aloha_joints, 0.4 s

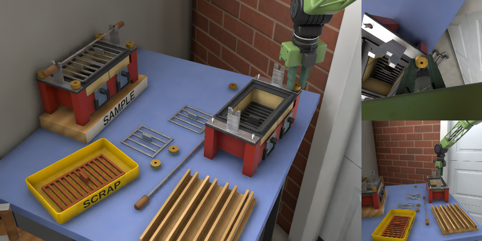R joints 17 44 85 0 51 167, 923 -264 126, 0 0 -100, -8 -100 0, 26. Torso joints 560. Base. Camera 66 416 797, 74 -29 -60, -35 -93 1
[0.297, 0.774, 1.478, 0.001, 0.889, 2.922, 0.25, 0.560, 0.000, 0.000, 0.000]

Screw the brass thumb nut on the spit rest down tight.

[0.298, 0.774, 1.480, 0.001, 0.888, 2.903, 0.40, 0.560, 0.000, 0.000, 0.000]
